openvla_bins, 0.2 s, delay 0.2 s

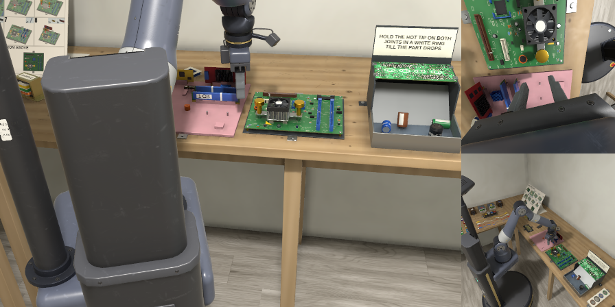R 24 -163 1297, 4 83 55, 3 55 -83, 43. Base. Camera 1469, -3 -83 -55

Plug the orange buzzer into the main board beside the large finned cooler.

89 129 142 127 110 116 53 128 128 128
